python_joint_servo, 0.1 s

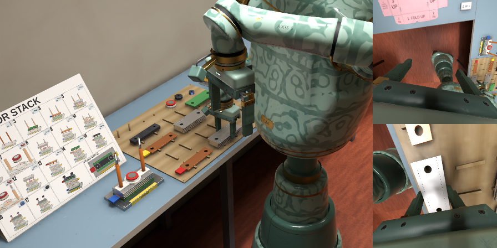R joints -44 60 -21 125 39 -68 47, 86 -337 27, -1 0 -100, 35 -94 -1, 56. L joints 132 47 -110 99 158 -119 89, 427 254 527, 0 0 -100, 0 -100 0, 110. Torso joints 472. Base. Camera 880 987 1068, -36 -76 -54, -88 47 -8
right.servo_j([-0.774, 1.040, -0.371, 2.177, 0.686, -1.185, 0.827])
right.gripper.move(0.056)
left.servo_j([2.311, 0.819, -1.923, 1.723, 2.759, -2.073, 1.549])
left.gripper.move(0.110)
torso.move(0.472)
base.move(0.000, 0.000, 0.000)

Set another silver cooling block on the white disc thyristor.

right.servo_j([-0.750, 1.068, -0.354, 2.228, 0.750, -1.251, 0.858])
right.gripper.move(0.045)
left.servo_j([2.309, 0.819, -1.923, 1.720, 2.759, -2.073, 1.548])
